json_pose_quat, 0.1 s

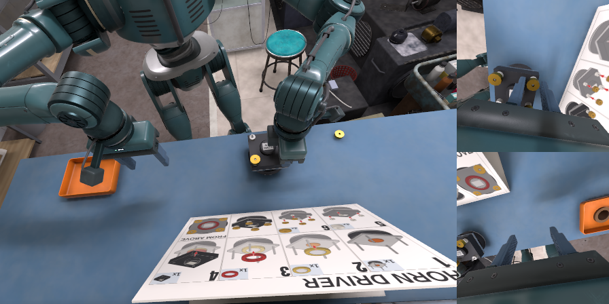R 426 -189 163, 0 -1 -100, -36 -93 1, 68. L 523 107 90, 0 0 -100, 91 -42 0, 31. Base. Camera 705 -56 587, -45 8 -89, 41 90 -13
{"right": {"position": [0.426, -0.189, 0.163], "rotation": [0.004, 0.983, -0.181, 0.003], "gripper": 0.068}, "left": {"position": [0.523, 0.107, 0.090], "rotation": [0.001, 0.842, 0.539, 0.000], "gripper": 0.031}, "base": [0.000, 0.000, 0.000]}

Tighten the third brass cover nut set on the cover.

{"left": {"position": [0.523, 0.106, 0.090], "rotation": [0.001, 0.693, 0.721, 0.000]}}
